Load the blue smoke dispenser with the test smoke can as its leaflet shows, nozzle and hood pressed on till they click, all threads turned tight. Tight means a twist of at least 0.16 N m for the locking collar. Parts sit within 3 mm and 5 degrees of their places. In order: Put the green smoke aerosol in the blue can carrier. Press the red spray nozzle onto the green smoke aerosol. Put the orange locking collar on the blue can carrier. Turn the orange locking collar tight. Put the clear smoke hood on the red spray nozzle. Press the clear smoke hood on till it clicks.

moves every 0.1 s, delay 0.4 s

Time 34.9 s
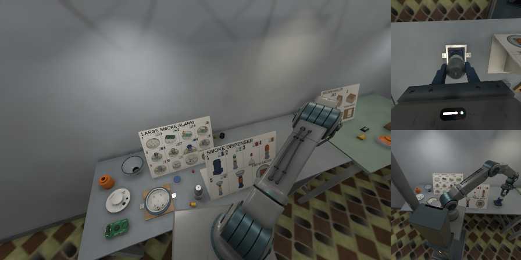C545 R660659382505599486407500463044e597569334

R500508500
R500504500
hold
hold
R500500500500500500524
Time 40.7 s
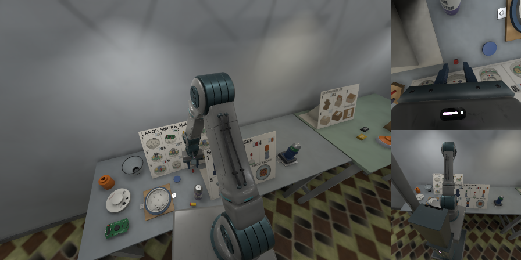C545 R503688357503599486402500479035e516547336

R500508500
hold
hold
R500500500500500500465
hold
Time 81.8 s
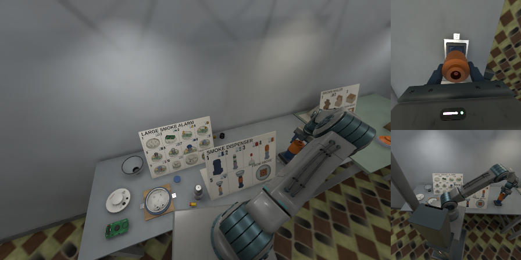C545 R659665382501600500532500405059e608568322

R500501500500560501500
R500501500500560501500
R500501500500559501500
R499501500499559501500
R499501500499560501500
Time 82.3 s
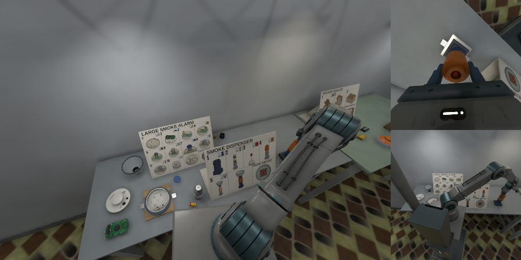C545 R659665382500600500431500428059e602567328

R499501500500560501500
R499501500500560501500
R499501500500560501500
R499501500500560501500e488506514
R499501500500560501500
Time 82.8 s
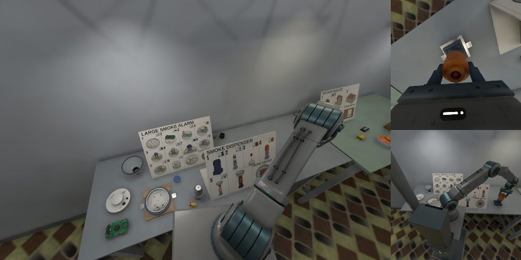C545 R659665382500600500408500539059e597568334

R499501500500560501500
R499502500500560501500
R499502500500559501500
R499502501500559501500
R499502501501560501500
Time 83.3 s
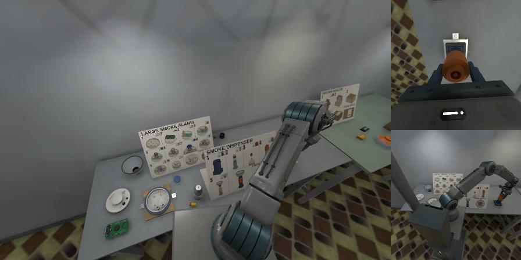C545 R659665382500600500483500599059e591571340

R499502500501560501500
R500502500501560500500
R500502501500560500500
R500502501500560501500
R500502500500560501500
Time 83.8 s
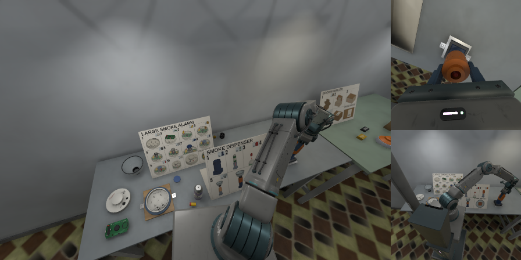C545 R659665382500600500580500560059e586574345

R500502500500558500500e491510510
R499502500500549500500
R500502500500539500500
R500502500500534501500
R500502500500532501500
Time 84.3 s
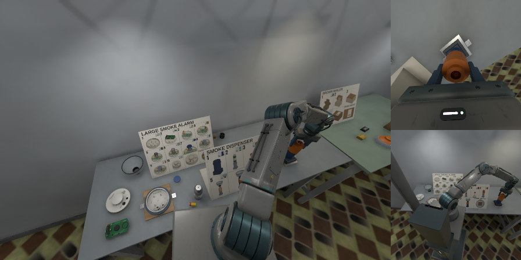C545 R659666382500600500590500456059e582579350

R500502500500523500500
R500502500500513500500
R500502500500508501500
R500502500500508501500e499505502
R500503498500508501500e494515508
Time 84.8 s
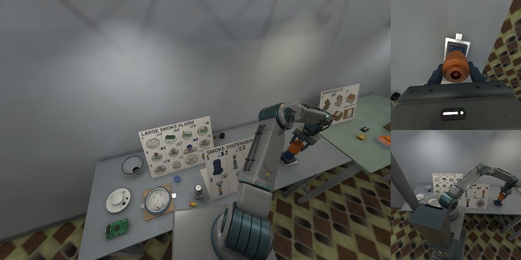C545 R659666382501600500548499412059e580582352

R500503499500508501500e490527513
R502505495499509501500e489545517
R502504497499508500500e487565519
R499503501e489557513
R498503503e495532506
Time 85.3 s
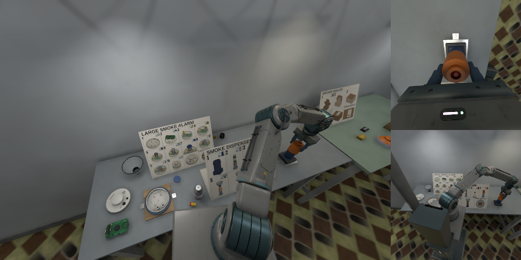C545 R659666382500600500534500406059e578587355

hold
hold
hold
R500500500500500500500
hold
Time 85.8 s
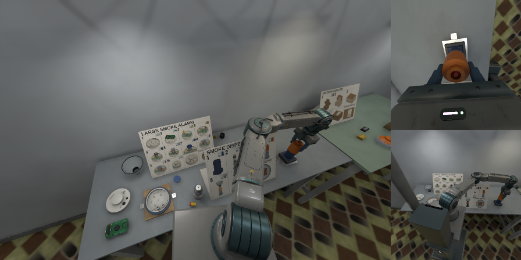C545 R659666382501600499527499404059e573608361

hold
hold
hold
R500500500500500500514
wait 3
R500501500501489500500
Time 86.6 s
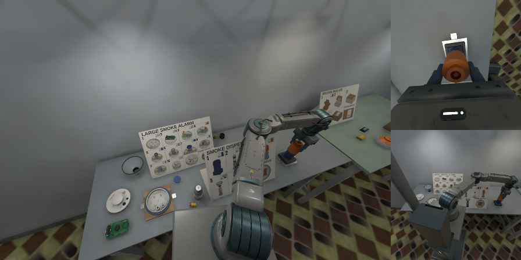C545 R659666382501600499526499404070e573608361

R500502500501466500500e499500500
R500501499500447500500
R500501499500441500500e501498499
R500500500500440500500e501499499
R500500500500440499500
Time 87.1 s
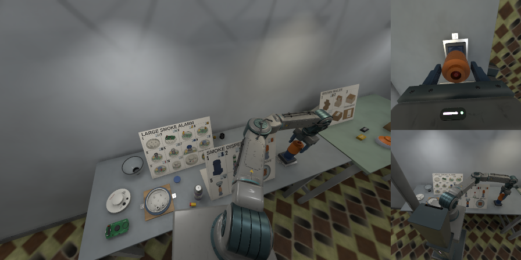C545 R659667382501600500547500412073e573608361

R500499500500440499500e499497500
R500500500500441500500e502501500
R500500500500441500500
R500501500500440500500e501497499
R499500499500451500500
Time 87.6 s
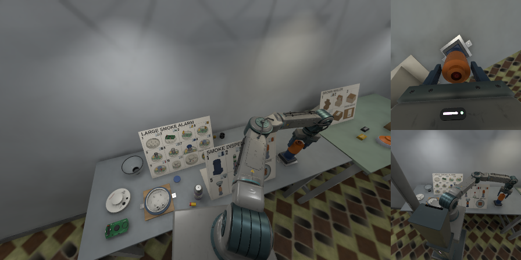C545 R659666382500600500600500501073e574605361

R500499500500474500500
hold
hold
hold
R500500500500500500482
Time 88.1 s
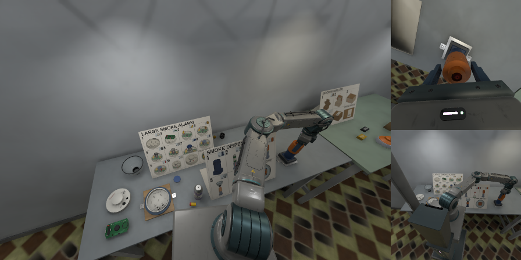C545 R659666382500600500562500579073e574604360

hold
R499501499
hold
R499501499500507500496
R500501500500520500500e500504501
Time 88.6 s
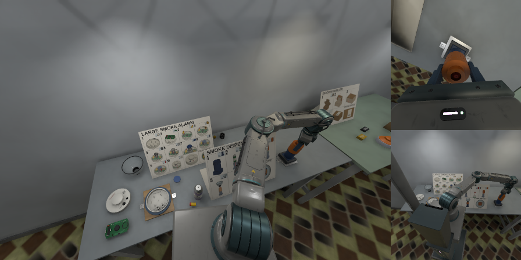C545 R659666382500600500562500579059e574604360

R500501500500530501500
R500501500500533501500
R499500499500534500500e499502501
R499500500500534500500
R499500500500534501500e499503500
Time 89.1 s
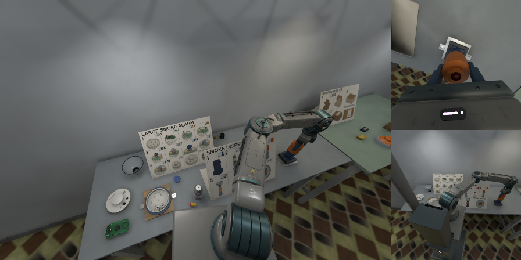C545 R659667382500600500579500561058e574606360

R499500500500534501500
R499500499500534501500
R499500499500533501500e500502500
R499500500500533501500
R499500500500534501500
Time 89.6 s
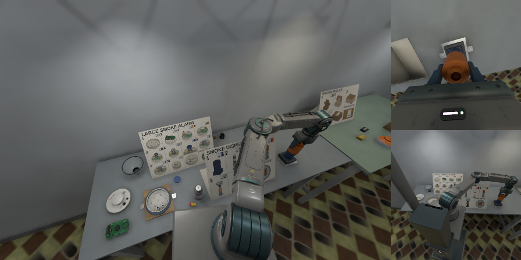C545 R659667382500600501600499502058e573607361

R499500500500534501500e501503500
R499500500500534501500
R499500500500534501500
R499500500500534501500e502502500
R499500500500527501500
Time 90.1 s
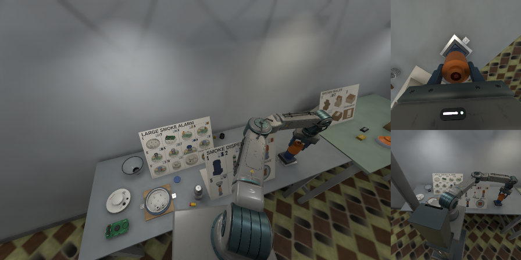C545 R659667382501600500583499444058e573607361

R500500500500514501500
hold
hold
hold
R499500500501500500515
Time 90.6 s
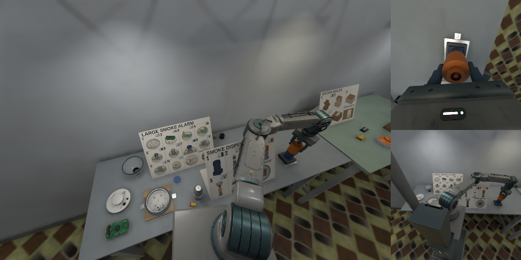C545 R659667382501600500546499411058e573608361

hold
R499500500500500500500
hold
R500500500500489500500
R500500500500466500500e501498499
R501500500500448500500e502499499
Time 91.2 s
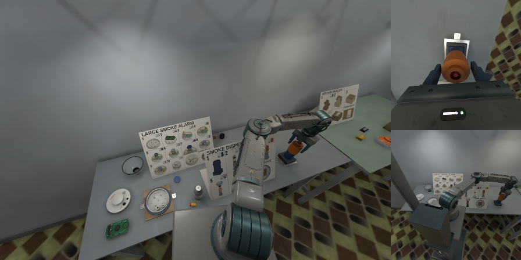C545 R659667382500600500545500411073e573608361

R500499500500441499500
R500499500500440499500e499497500
R499500500500440500500e502501500
R500500500500440500500
R501500500500440500500e501498499
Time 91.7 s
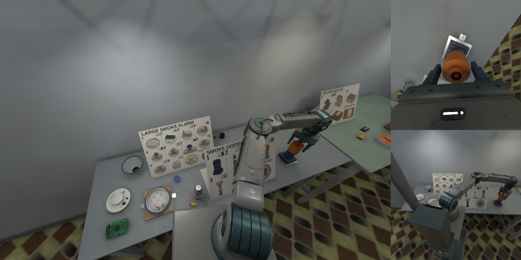C546 R659667382500600500585500447073e574607361

R500501499500441500500
R500499500500441500500e500499499
R500499500501451500500
R500500500500474500500
R500500500
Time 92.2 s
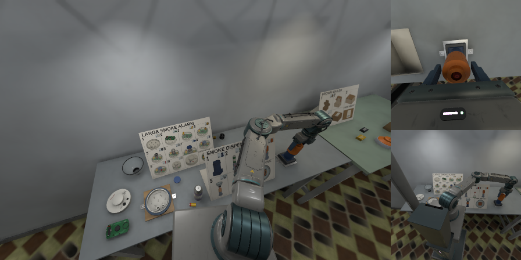C545 R659668382500600500586500552073e574606360

hold
hold
R500500500500500500481
hold
hold
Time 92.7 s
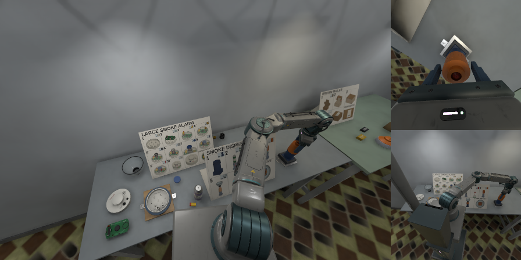C545 R659667382499600500545500589073e574606360

hold
R500500499500506500500
R500500500500519500500
R499500500500530500500e499503501
R499500500500534500500
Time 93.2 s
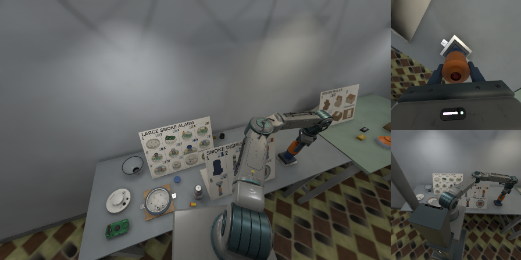C545 R659667382499600500545500589059e574606360

R499500500500534500500
R499500500500534500500e500503501
R500500499500534501500
R500500499500533501500
R499500499500533501500e501502500
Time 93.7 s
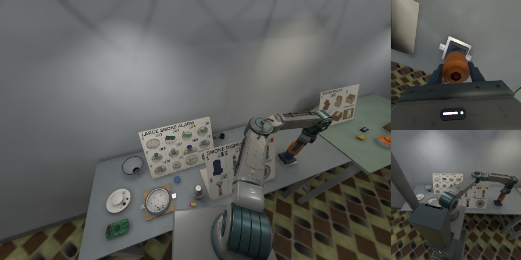C545 R659667382500600500579500562059e574606360

R499500500500534500500
R499500500500534501500
R499500500500534501500e501501500
R499500499500534501500
R499499500500534501500
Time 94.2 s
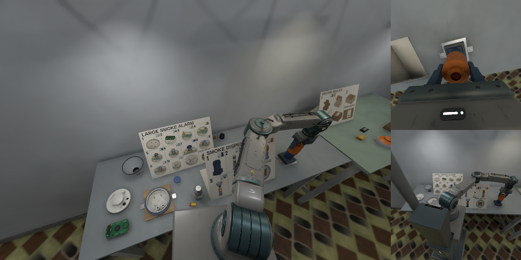C545 R659667382500600501600500504059e573607361

R499499500500534501500e501502500
R499499500500533501500
R499499500500527501500
R499499500500514501500
R499499500500504501500
